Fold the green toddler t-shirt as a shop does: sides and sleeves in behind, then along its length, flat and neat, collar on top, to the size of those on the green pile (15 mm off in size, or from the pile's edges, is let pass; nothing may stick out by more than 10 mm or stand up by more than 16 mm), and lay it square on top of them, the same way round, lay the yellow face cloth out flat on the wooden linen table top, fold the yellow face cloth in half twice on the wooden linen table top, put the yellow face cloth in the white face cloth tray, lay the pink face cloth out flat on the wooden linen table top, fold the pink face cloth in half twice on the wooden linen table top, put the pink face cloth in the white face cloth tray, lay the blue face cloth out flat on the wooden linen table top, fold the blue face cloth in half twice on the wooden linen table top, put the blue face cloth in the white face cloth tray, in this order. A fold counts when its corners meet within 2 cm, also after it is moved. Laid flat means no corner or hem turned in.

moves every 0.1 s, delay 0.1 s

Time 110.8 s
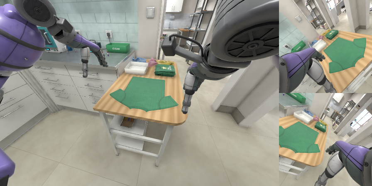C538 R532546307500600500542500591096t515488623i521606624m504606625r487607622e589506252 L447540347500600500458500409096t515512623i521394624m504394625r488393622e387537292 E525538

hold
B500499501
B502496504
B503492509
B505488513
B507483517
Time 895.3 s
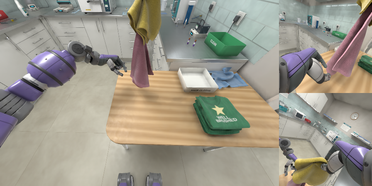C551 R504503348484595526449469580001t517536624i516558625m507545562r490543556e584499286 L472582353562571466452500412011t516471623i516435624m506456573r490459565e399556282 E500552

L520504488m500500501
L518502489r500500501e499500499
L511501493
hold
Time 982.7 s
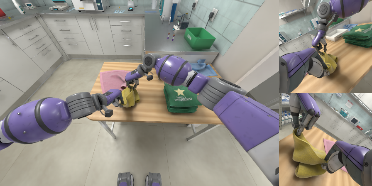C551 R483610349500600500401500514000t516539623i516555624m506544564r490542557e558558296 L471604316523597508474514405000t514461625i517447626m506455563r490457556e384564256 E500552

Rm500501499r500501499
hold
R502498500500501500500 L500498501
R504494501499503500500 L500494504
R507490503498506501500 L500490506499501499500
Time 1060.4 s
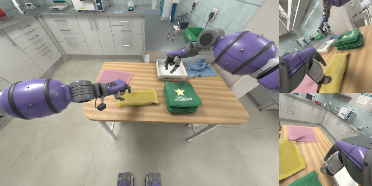C551 R538583361489599492443500582012t515528624i515565625m506544574r490540566e595542282 L477600329525596515433528432026t515481624i515425626m506457574r490460566e385541273 E500552

L512502511496517507500t500502500i500499500e522465533
L512503511496517507500t500506500i500494500e527463533
L511503511497516507500t500502500i500499500e529471529
L512503512497516507500t500507500i500493500e527488523
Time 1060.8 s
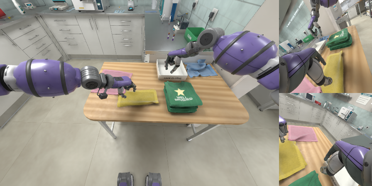C551 R538583361489599492443500582012t515528624i515565625m506544574r490540566e595542282 L481602332519598506417519447031t515485624i515421626m506457574r490460566e392531283 E500552

L513504510497516507500t500502500i500498500e523505518
L515507510498517506500t500506500i500494500e523513516
L515511509500516506500t500502500i500498500e524516515
L515514509501515505500t500505500i500495500e524516513
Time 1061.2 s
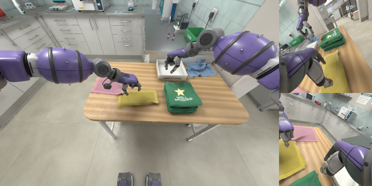C551 R538583361489599492443500582012t515528624i515565625m506544574r490540566e595542282 L486604337509600499406509467039t515490625i515416626m506457574r490460566e402530291 E500552

L513518508502514505500
L509520506502512505500t500503500i500497500
L506521504501511504500
L503522502
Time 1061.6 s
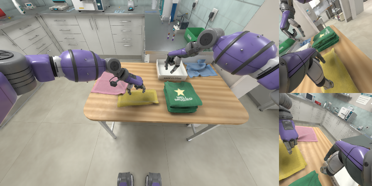C551 R538583361489599492443500582012t515528624i515565625m506544574r490540566e595542282 L491610340502600500401502486046t515495625i515412626m506457574r490460566e412537296 E500552

L501522500500502501500
L499514500501500501500
L499505500
hold
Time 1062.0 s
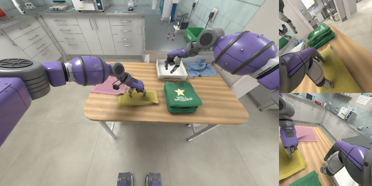C551 R538583361489599492443500582012t515528624i515565625m506544574r490540566e595542282 L491618340500600500400500492047t515495625i515411626m506457574r490460566e416542297 E500552

hold
L500500500
hold
L500501500
L500502500
hold
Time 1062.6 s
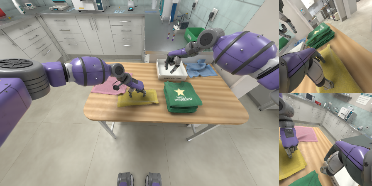C551 R538583361489599492443500582012t515528624i515565625m506544574r490540566e595542282 L491619340500600500400500492047t515495625i515411626m506457574r490460566e416542297 E500552

L500501500
L500501500
L500502500
hold
L500502500t500497500i500502500
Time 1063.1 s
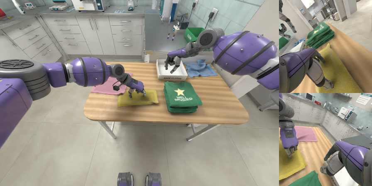C551 R538583361489599492443500582012t515528624i515565625m506544574r490540566e595542282 L491619340500600500400500492047t515495625i515411626m506457574r490460566e416543297 E500552

Lt500492500i500506500m500500497r500500498
Lt501489500i501510500r500500497
L500501500t501489500i501511500m500500497r500500497
L499502500m500500497r500500497
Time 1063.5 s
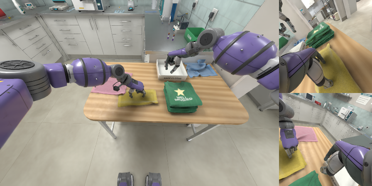C551 R538583361489599492443500582012t515528624i515565625m506544574r490540566e595542282 L491620340500600500400500492038t515489625i515416626m506457572r490460564e416543297 E500552

Lt500494499i500505499m500500497r500500497
L500502500m500500497r500500497
L500502500r500499498
Lr500499500
